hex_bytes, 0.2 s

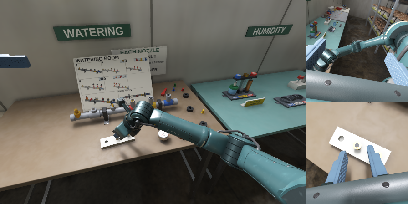R -138 468 409, -50 80 33, 54 0 84, 36. L -228 99 193, 98 7 20, 20 0 -98, 110. Base. Camera 548, 0 60 80, 100 0 0

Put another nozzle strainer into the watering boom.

7F97F780980E7FE7F2ABA800800800800800800000800800800
